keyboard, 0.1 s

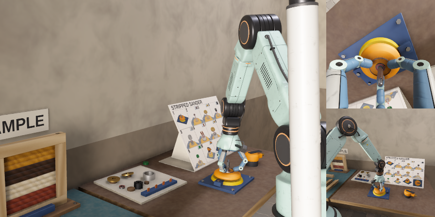R 266 469 1254, 0 100 -1, -99 0 11, 36, tips 0 -28 132, 21 12 132, -21 12 132. Base. Camera 1365, 1 18 98, 100 -3 0

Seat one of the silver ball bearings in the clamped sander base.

> r2 z2
